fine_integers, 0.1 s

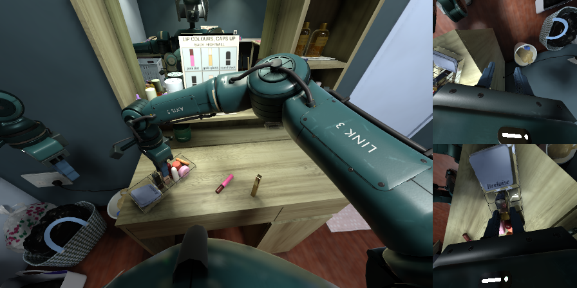R 436 133 830, -1 0 -100, 73 69 -1, 23. L 417 381 882, 0 0 -100, 52 85 0, 42. Base. Head -7 41. Camera 113 -10 1213, 75 -9 -66, -12 -99 0
43593,13295,82957,-12394,-28778,134,2254,41697,38051,88182,-8559,-30218,-1,4192,0,0,0,-1193,7202

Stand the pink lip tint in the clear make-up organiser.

43149,12373,85616,-12538,-29103,324,3954,41691,38050,88191,-8560,-30219,-2,4192,2,1,-1,-1187,7202
